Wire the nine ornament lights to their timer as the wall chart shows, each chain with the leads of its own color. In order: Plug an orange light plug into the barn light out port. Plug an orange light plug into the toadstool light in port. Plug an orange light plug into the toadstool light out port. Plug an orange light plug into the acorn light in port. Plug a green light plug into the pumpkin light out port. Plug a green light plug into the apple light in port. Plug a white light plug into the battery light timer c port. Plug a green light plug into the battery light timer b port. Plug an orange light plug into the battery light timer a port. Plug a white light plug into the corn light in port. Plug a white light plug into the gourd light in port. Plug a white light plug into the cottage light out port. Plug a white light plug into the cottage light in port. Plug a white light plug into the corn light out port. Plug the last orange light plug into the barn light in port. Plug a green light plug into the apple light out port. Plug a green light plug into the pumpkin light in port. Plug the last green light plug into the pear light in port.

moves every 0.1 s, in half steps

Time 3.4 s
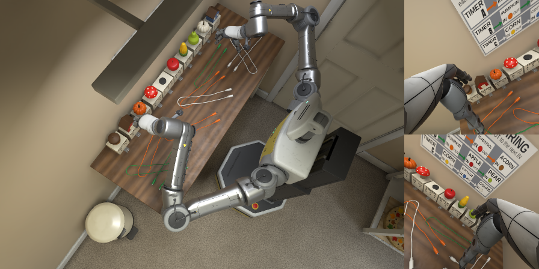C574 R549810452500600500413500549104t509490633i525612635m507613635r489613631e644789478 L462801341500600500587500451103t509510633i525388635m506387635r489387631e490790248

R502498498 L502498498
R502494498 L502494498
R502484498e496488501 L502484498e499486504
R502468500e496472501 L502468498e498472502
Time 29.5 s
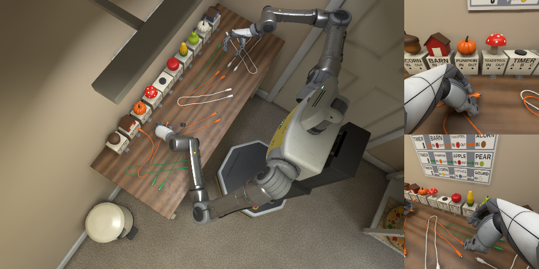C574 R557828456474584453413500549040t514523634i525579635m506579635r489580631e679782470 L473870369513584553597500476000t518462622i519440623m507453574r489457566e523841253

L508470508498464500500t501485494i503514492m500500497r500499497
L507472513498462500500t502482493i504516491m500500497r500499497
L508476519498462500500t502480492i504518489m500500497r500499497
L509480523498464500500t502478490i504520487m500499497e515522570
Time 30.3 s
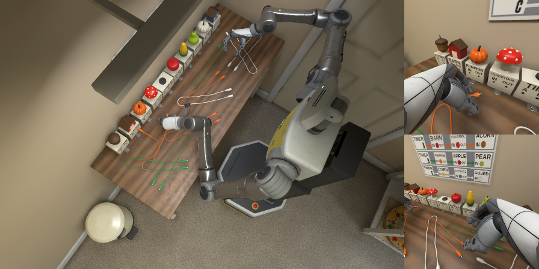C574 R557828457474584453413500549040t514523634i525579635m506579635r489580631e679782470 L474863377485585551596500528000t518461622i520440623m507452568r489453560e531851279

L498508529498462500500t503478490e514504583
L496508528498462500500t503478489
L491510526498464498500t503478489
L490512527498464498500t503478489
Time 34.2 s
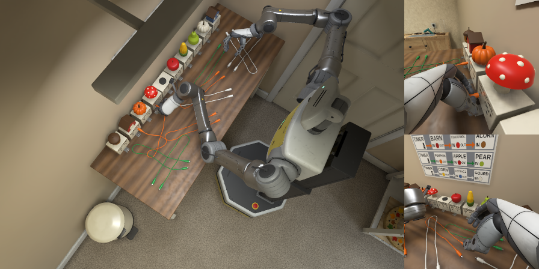C574 R557828456474584453413500549040t514523634i525579635m506579635r489580631e679782470 L461870393453584527550500586000t518461622i520441623m507452568r489453560e533839323

L491500504t503477489
L489500505t503477489
Lt503477489
Lt503477489
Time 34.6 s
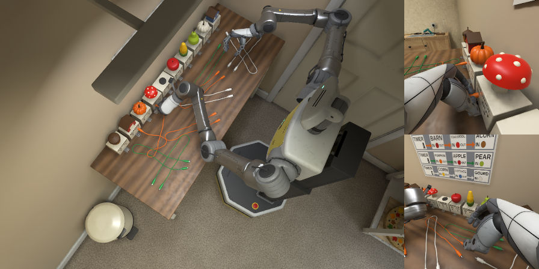C574 R557828456474584453413500549040t514523634i525579635m506579635r489580631e679782470 L460870394453584527550500586000t518461622i519441623m507452568r489453560e532838324

L500498498t503477489
L503498495t503477489
Lt503477489
Lt503477489
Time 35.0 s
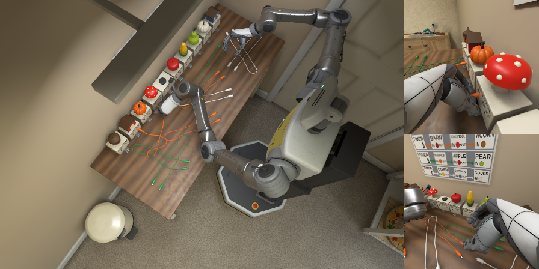C574 R556828457474584452413500549040t514523634i525579635m506579635r489580631e679782470 L460870394453584527551500586000t518461622i519441623m507452568r489453560e532838323

Lt503479490i504519489
Lt502484493i503514492m500499499r500500499
Lt502489496i502509496
hold
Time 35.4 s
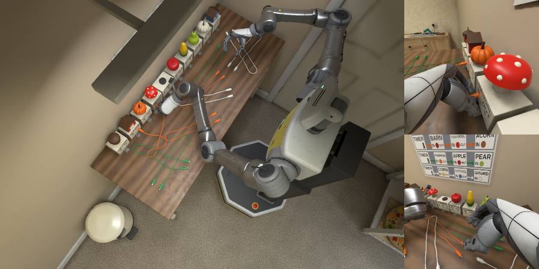C574 R557828457474584453413500549040t514523634i525579635m506579635r489580631e679782470 L460870394453584527550500586000t518461622i520440623m507451567r489453559e532838323

Lt501495498i501505498
Lt500500499i499501500m500501501r500500501
L500500498t500501500i499500500
Li500500499
Lt500501500i500499499
hold
Lt499505500i499495500
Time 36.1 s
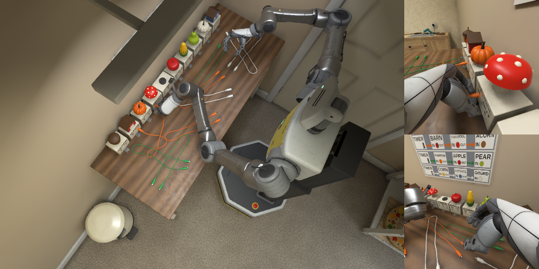C574 R557828457474584453413500549040t514523634i525579635m506579635r489580631e679782470 L460870394453584527550500586002t517464622i519439623m507452568r489453560e532838323

Lt498509500i498488500m500501506r500502505
Lt498511500i498486500
Lt498511500i498488500m500500506r500501506
Lt499506500i499494500m500500506r500501505
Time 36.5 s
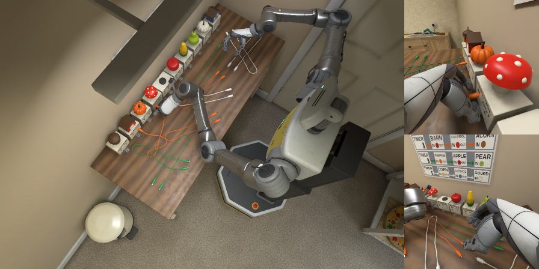C574 R557828457474584453413500549040t514523634i525579635m506579635r489580631e679782470 L460870394453584527550500586021t515476622i517424623m507453574r489455566e532838323

Lt500502500m500500506r500501505
Lr500501503
Lr500501502
L503490495
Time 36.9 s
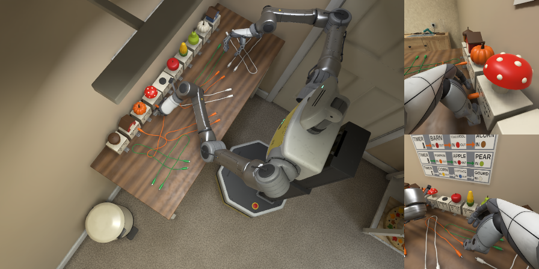C574 R557828457474584453413500549040t514523634i525579635m506579635r489580631e679782470 L460870394453584527550500586024t515477622i517421623m507453580r489456571e532838323

L505478495
L512470491500504500500
L523468485500512500500
L534472478500522500500
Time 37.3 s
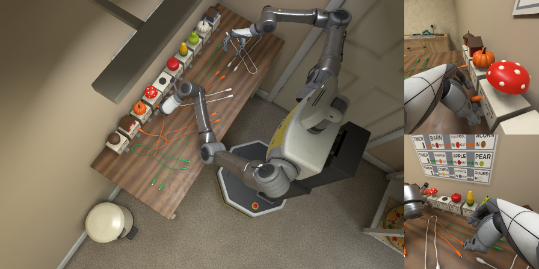C574 R557828457474584452413500549040t514523634i525579635m506579635r489580631e679782470 L463865393454584529554500584024t515477622i517421623m507453580r489457571e532840320

L540476477500530500500e499528441
L542482476500536500500e496528433
L542484478500540500500e498526433
L545488480500540500500e500524433
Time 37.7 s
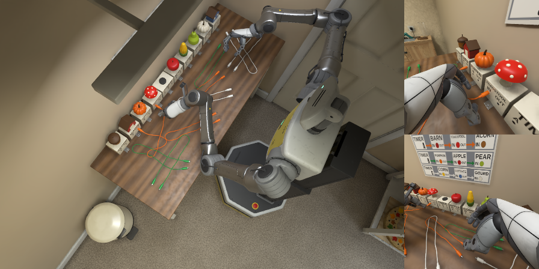C574 R557828456474584452413500549040t514523634i525579635m506579635r489580631e679782470 L472861389463584539573501569024t515477622i517421623m507453580r489457571e533847306

L545490480500540500500e498518435
L545492480500538498500e498516435
L545492480502538498500e498512437
L545494482502540500500e496508435
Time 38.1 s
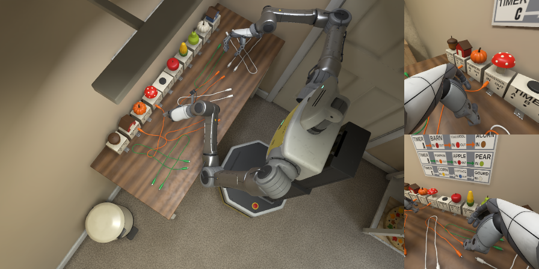C574 R557828457474584452413500549040t514523634i525579635m506579635r489580631e679782470 L482859386475584548589500545024t515477622i517421623m507453580r489457571e533850292

L545496482500540500500
L545496482500540500500
L545496482502540500500
L545498482502538498500
